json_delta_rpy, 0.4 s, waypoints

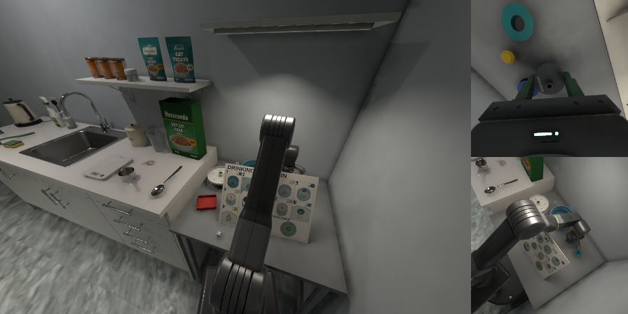R 633 -258 47, 0 0 -100, -78 63 1, 56. Base. Camera -79 3 720, 82 4 -57, 5 -100 0

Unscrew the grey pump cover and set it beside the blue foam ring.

{"arm": {"position": {"x": -2.4, "y": -4.7, "z": -17.7}, "rotation": {"roll": -0.4, "pitch": 0.0, "yaw": -0.7}, "grip": 0.42}, "base": {"forward": 0.1, "left": -0.1, "turn_left": 0.0}}
